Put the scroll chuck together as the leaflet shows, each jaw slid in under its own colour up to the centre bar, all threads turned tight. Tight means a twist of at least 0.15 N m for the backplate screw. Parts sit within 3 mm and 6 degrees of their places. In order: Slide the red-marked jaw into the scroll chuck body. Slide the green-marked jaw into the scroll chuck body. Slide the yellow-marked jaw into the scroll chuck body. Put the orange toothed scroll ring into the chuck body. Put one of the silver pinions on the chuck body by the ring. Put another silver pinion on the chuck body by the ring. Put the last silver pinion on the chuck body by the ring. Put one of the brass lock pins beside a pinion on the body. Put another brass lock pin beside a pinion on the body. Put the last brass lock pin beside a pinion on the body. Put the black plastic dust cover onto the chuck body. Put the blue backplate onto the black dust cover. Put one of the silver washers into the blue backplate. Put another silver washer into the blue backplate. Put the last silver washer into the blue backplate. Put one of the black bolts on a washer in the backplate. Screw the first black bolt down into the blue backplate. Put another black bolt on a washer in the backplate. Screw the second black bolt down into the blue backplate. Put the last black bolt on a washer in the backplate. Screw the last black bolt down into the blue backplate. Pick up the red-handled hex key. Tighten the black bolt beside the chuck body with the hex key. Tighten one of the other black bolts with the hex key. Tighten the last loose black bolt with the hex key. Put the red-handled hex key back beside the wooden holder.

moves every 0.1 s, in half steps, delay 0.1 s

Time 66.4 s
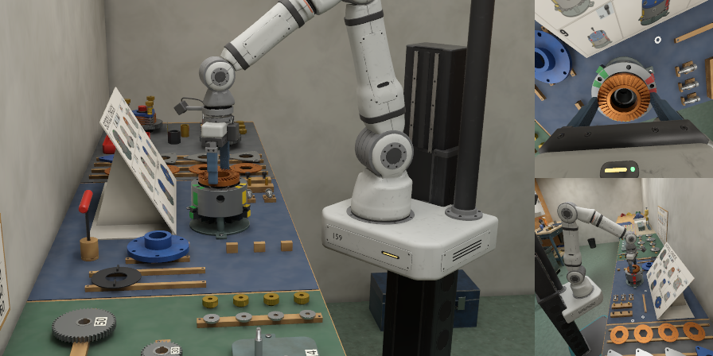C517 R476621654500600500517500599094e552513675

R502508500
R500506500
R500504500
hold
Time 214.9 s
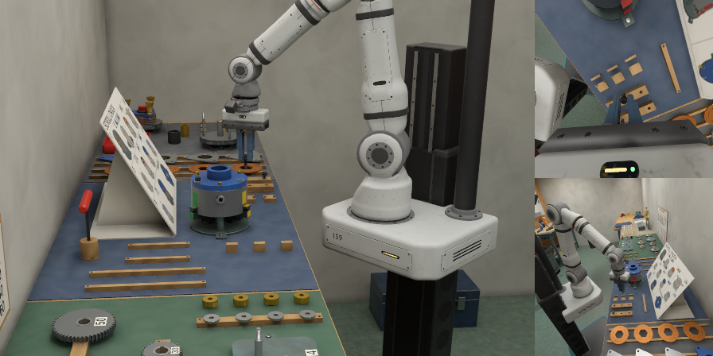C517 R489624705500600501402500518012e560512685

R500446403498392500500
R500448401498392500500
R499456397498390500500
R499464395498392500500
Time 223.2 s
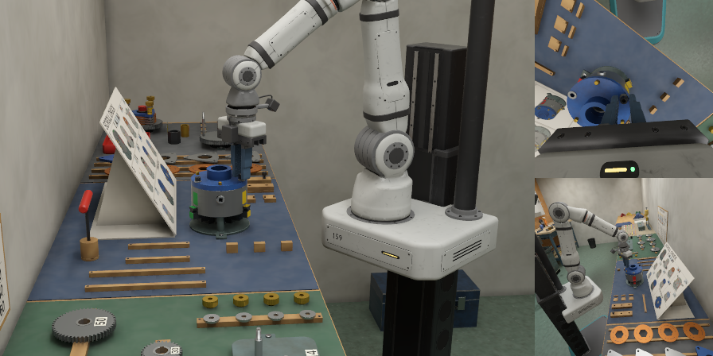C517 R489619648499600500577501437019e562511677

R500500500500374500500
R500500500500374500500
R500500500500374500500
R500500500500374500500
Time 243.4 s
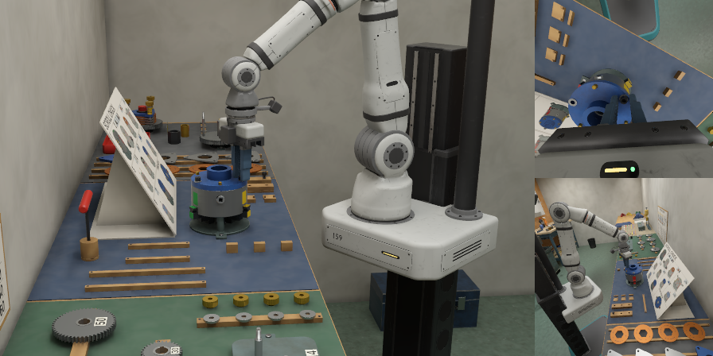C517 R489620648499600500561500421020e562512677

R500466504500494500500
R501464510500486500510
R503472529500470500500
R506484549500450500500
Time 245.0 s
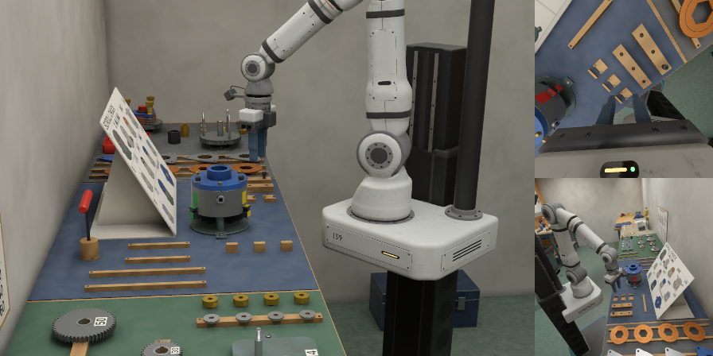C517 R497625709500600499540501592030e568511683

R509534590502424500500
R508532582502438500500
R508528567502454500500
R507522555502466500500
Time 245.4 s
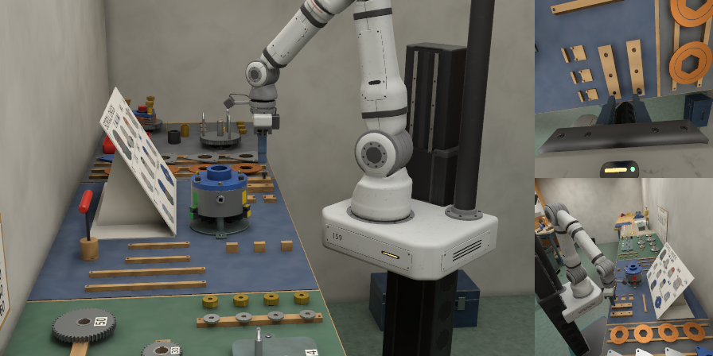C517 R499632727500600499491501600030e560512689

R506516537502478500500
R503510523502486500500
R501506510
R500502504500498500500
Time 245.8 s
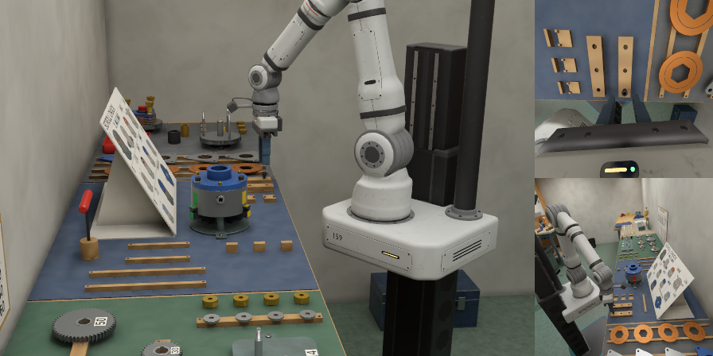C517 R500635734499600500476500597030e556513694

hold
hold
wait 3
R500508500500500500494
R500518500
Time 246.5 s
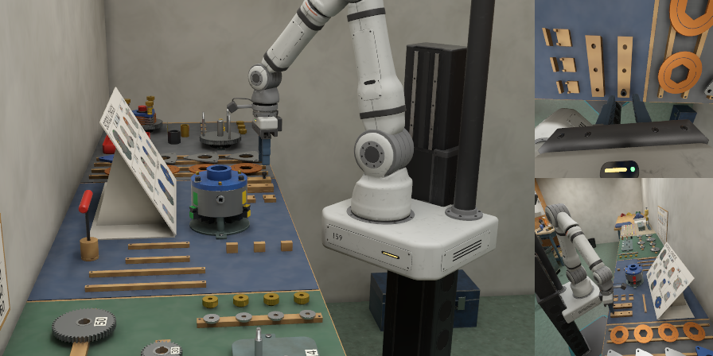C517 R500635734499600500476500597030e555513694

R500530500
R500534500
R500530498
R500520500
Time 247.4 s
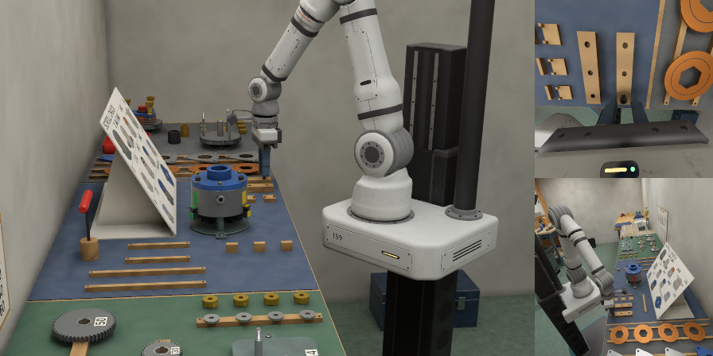C517 R500643734499600500476500597024e550515698

R500500500
hold
hold
hold
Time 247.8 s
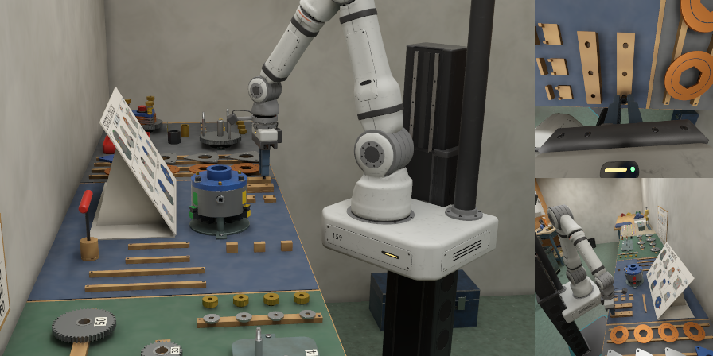C517 R500643734499600500476500597012e550515698

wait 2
R500488500
R500478498500498500500
R499472494500490500500
R494476485500480500500
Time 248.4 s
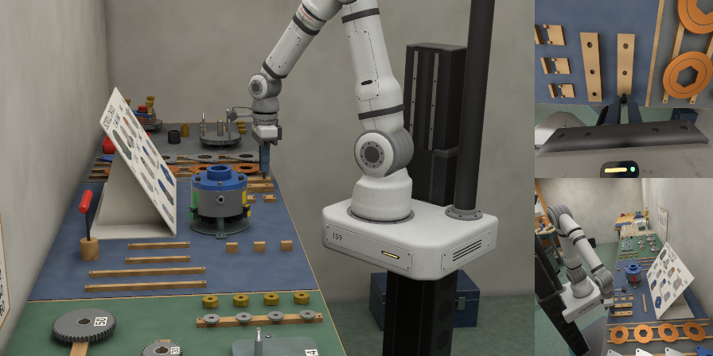C517 R500639733499600500474500596012e553514696

R488474470500464500500
R483470456500446500500
R479462443500426500500
R474456434500412500500
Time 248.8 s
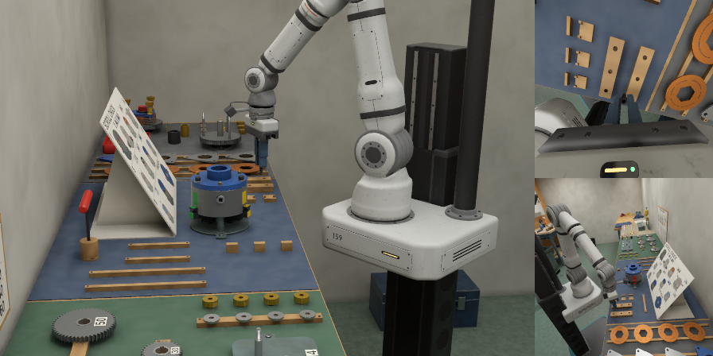C517 R498634727500600500448500585012e555513692

R471450426498402500500
R469448424498398500500
R471446424498396500500
R471446424498396500500
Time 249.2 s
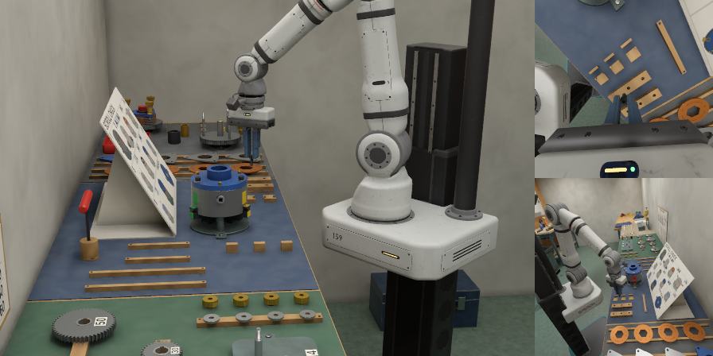C517 R492624712500600500406500533012e561512686

R471446424498398500500
R469448424498398502500
R470456420498396502500
R468464417498398500500
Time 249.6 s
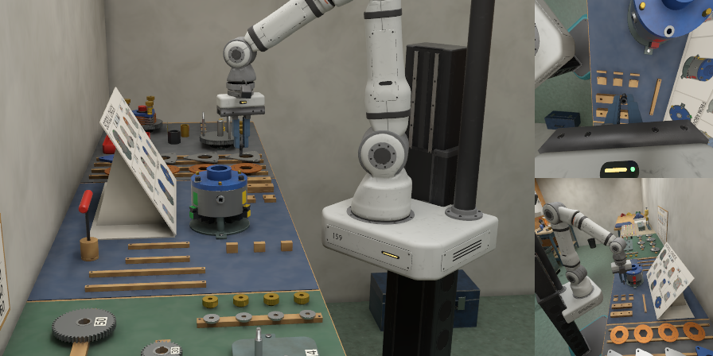C517 R486613697500600500408500462012e566511683

R468478419498402500500
R469490422498410500500
R473504428498426500500
R474512432500440502500
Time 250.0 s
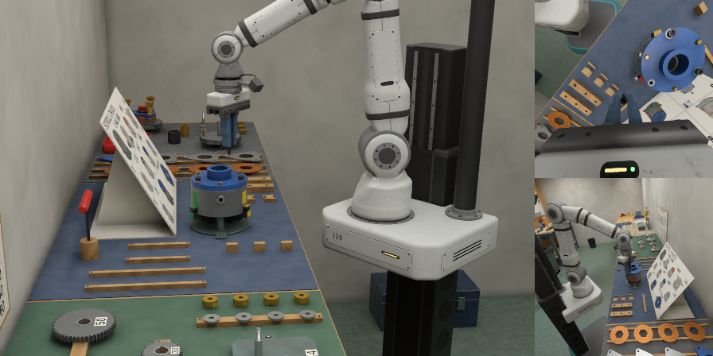C517 R480609680500600500451501413012e564511681

R479516443498456502500
R482516453498468500500
R486512468498480500500
R491510479500488500500
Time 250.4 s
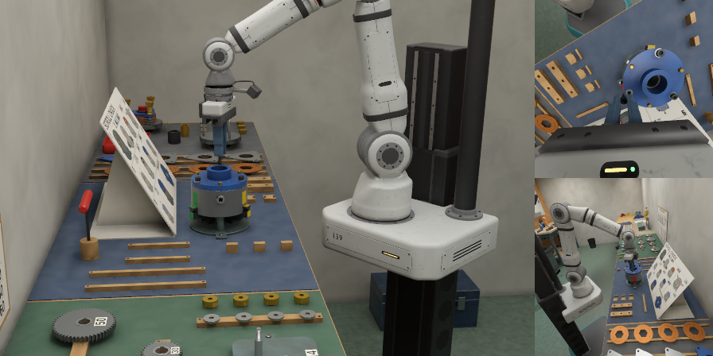C517 R475613670500600500478500402012e558512680

R497502492500494500500
R500500498
hold
hold
hold
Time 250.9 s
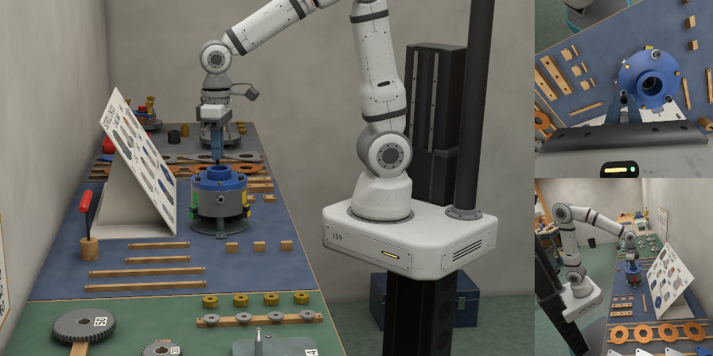C517 R474613668500600500482500402012e556512679

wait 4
R500502500502500500500
R502506500
R502508500504500500500
R500510500
R500510500
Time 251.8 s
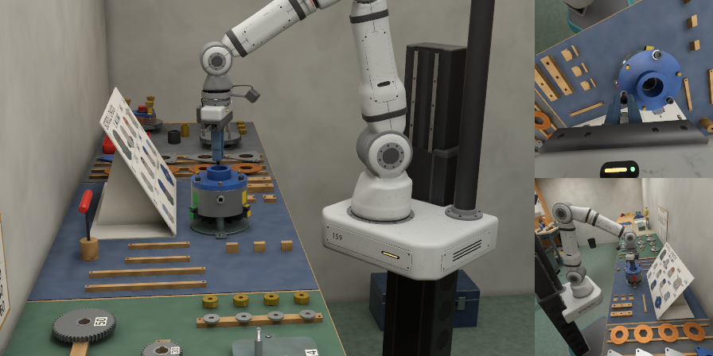C517 R475614668500600502482502402012e555512679

R500512502
R500510502
R500510500
R500510500
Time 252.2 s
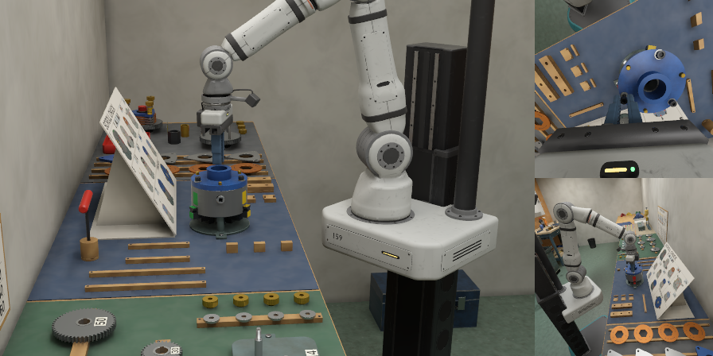C517 R475617668500600502482502402012e554513679

R500512500
R500510500
R500510500
R500508500
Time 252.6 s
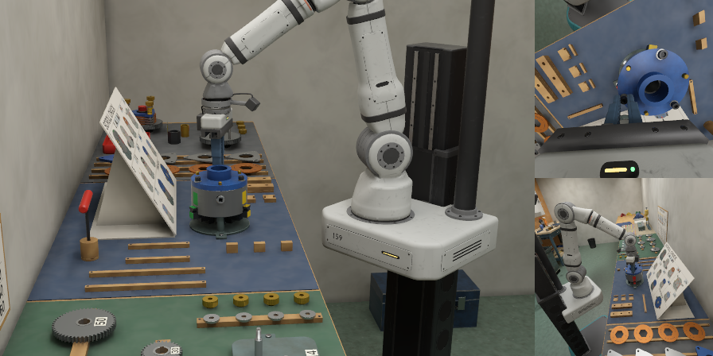C517 R475619668500600502482502402012e553513678

R500500500
hold
hold
hold
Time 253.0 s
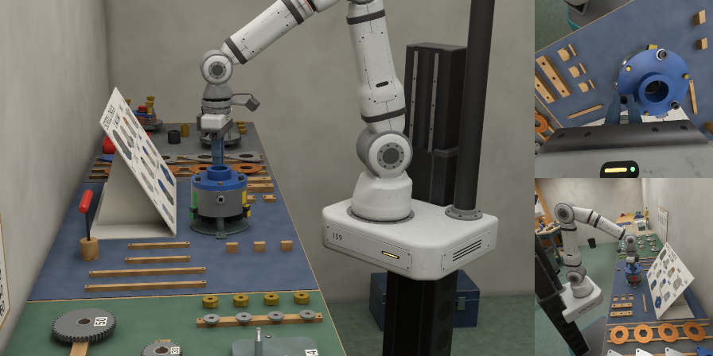C517 R475619668500600502482502402012e553513678

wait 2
R500500500500548500500
R500500500500596500500
R500500500500622500500
R500500500500624500500
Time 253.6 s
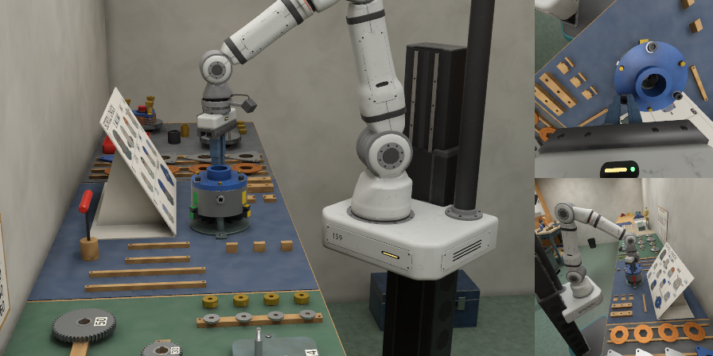C517 R475619668501600502444502417012e553513678

R500500500500626500500
R500500500500626500500
R500500500500624500500
R500500500500624500500
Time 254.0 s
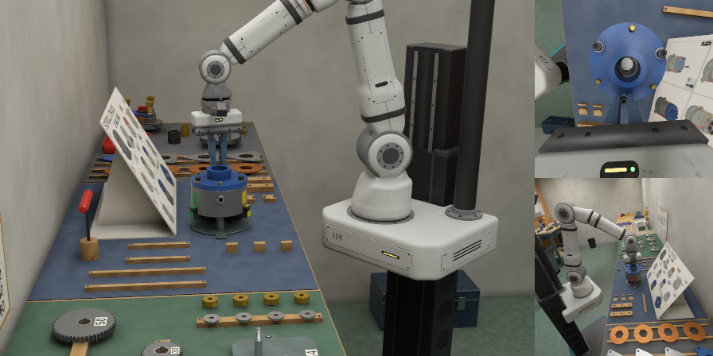C517 R475619668502600500402501479012e552513679

R502500500500624498500
R502500500500624498500
R502500500500624500500
R502500500500626500500
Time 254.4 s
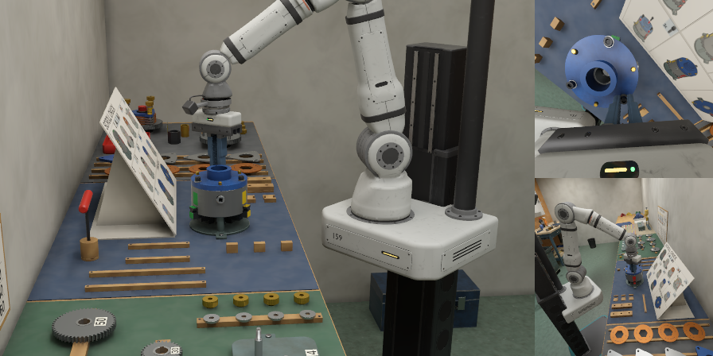C517 R474619668501600498421502561012e553513679

R502500500500626500500
R502500500498626498500
R502500500498624498500
R502500498500624500500
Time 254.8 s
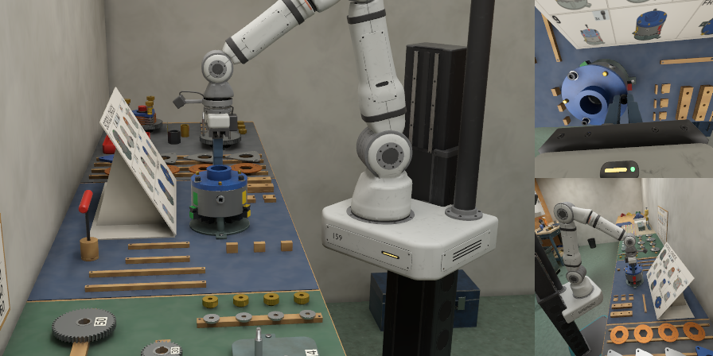C517 R474619668499600498496502600012e554513679

R502500498500624500500
R502500498500626500500
R502500498498626498500
R502500498498624500500
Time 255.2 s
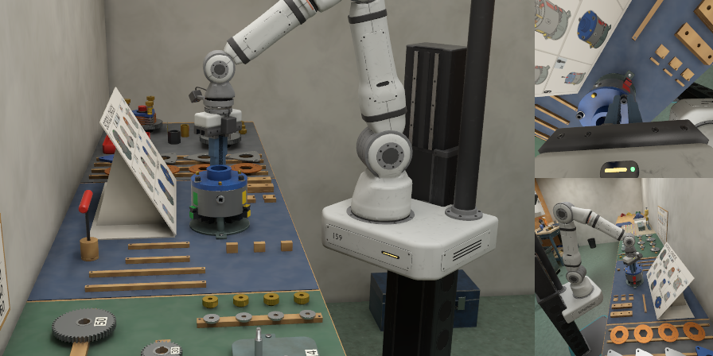C517 R474619668497600499574503567012e554513679

R502500498498624500500
R502500498500624500500
R500500498500626500500
R500500498500626500500
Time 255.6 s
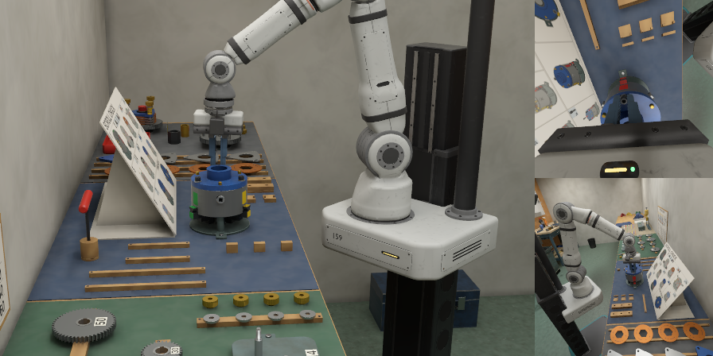C517 R474619668497600501599503487012e554513679

R500500498500624500500
R500500498500616500500
R500500498500576500500
R500500498500532500500
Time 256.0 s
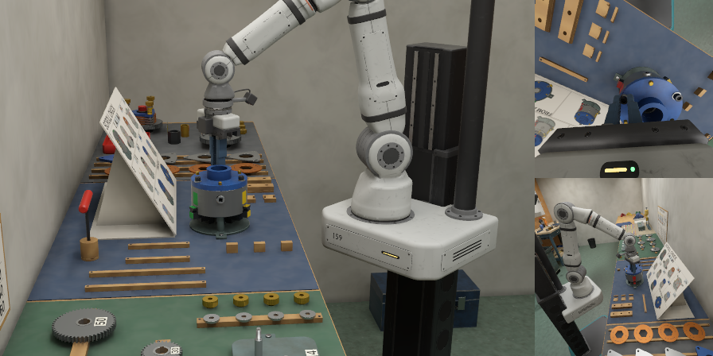C517 R475619668499600502555503417012e554513678

hold
hold
R500500500500500500510
R500500500500500500507
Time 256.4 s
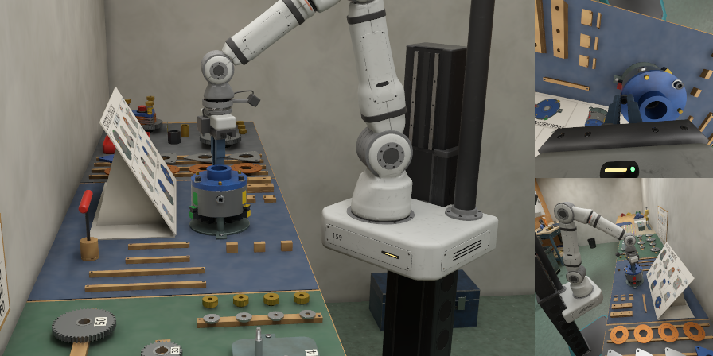C517 R475619668499600502543503410012e553513678

hold
hold
R500500500498492500500
R500500498496450500500
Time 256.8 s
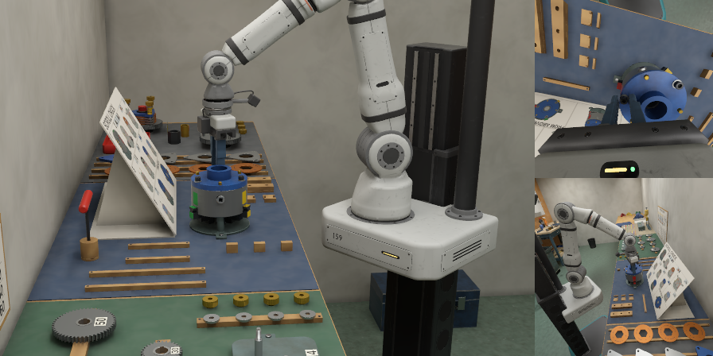C517 R475619668499600502543503410019e553513678

R500498500496406498500
R500498500498380498500
R500500500498374500500
R500500500500372500500
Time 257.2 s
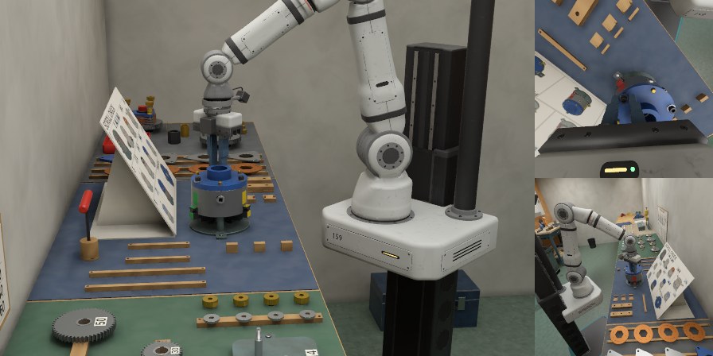C517 R475619668500600500588500453019e553513679

R500500500500374500500
R500500500500374500500
R500500500500374500500
R500500500500374500500
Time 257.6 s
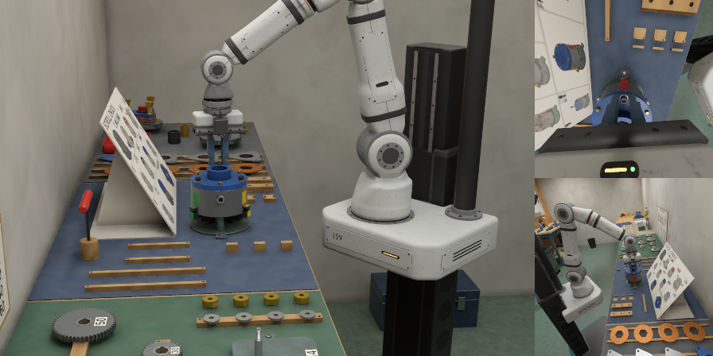C517 R475619668499600500587500549019e553513679

R500500500500374500500
R500500500500372500500
R500498500500372500500
R500498500500374500500
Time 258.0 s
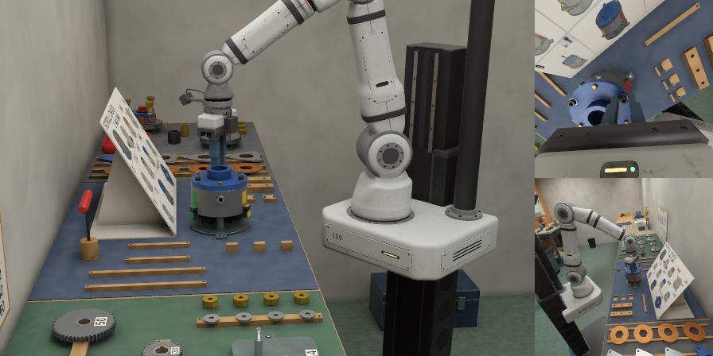C517 R475619668499600500528500596019e553513679

R500500500500374500500
R500500500500374500500
R500500500500374500500
R500500500500374500500
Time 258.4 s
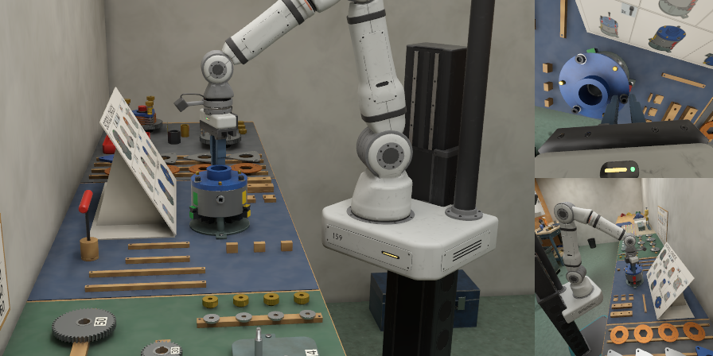C517 R475619668499600500444500583019e553513679

R500500500500374500500
R500500500500374500500
R500500500500374500500
R500500500500372500500
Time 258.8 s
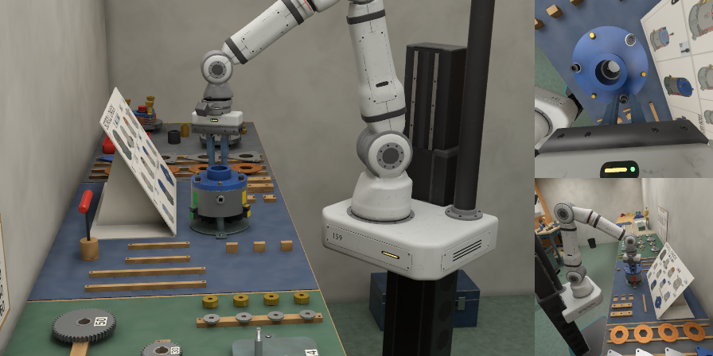C517 R474619668500600500400500510019e553513679

R500500500500372500500
R500500500500374502500
R500500500500374502500
R502498500500374500500
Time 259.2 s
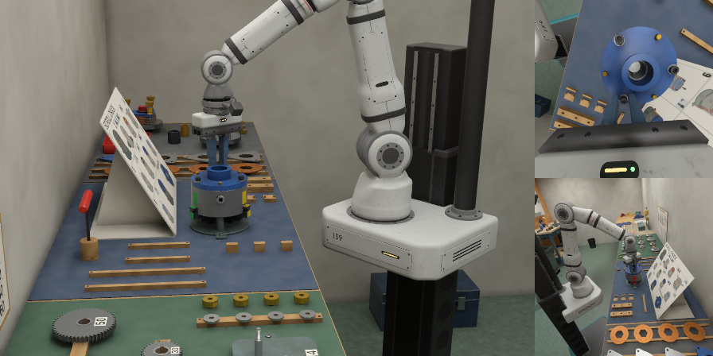C517 R475619668499600500438499422019e553513679

R500498500500382500481
R500500500500422500500
hold
R500500500500494500500
